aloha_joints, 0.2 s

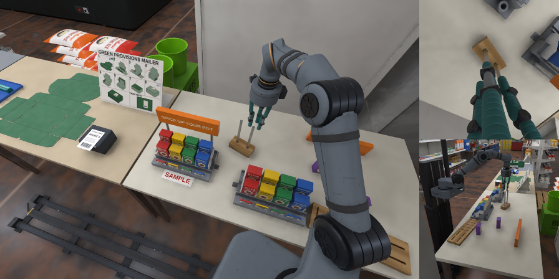R joints 3 -48 44 62 -26 89 106, 542 314 225, 0 -1 -100, -100 -5 0, 28. Torso joints 791. Base. Camera 3 207 816, 50 31 -81, 52 -85 0
[0.050, -0.833, 0.771, 1.075, -0.457, 1.549, 1.849, 0.22, 0.791, 0.000, 0.000, 0.000]

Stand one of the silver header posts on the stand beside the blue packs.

[0.049, -0.826, 0.783, 1.066, -0.452, 1.534, 1.968, 0.22, 0.791, 0.000, 0.000, 0.000]
